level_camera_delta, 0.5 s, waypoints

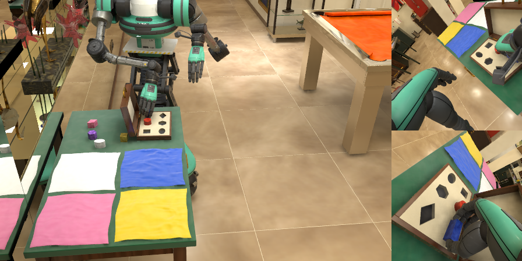R -228 961 1710, -23 97 -1, 4 0 -100, 42, tips 15 19 124, 21 76 126, 3 76 125, -12 70 122, -28 72 109. L -14 799 1788, 0 100 0, 13 0 99, 96, tips 15 12 123, 21 -106 124, 4 -106 125, -13 -107 122, -28 -104 102. Base. Camera 1806, 0 53 85, 100 0 0

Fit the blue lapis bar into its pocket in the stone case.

R500503500500500500485t501517497i500490499m500493498r500501500l500501500 L500500500
